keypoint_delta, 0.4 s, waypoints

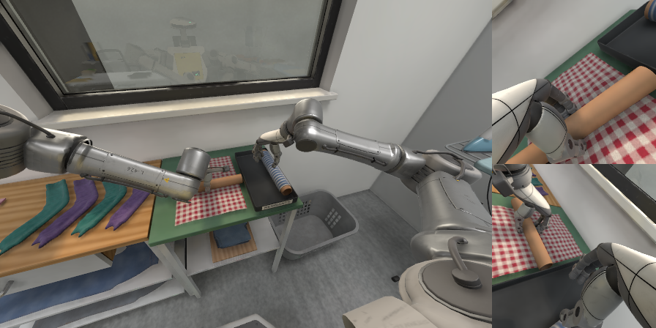R 76 394 489, 0 100 0, -78 0 63, 52, tips 13 17 134, 25 85 135, 6 85 135, -11 86 131. L -154 492 455, 0 100 -1, 26 -1 -97, 33, tips 14 -25 134, 25 -74 135, 7 -75 135, -11 -76 131. Base. Camera 511, 0 64 77, 100 0 0

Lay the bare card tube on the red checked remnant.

R500500500504500497497500503t500500500i500501500m500500500r500500500 L501500499501500496498500505t500503500i500499500m500498500r500498500 B500500500
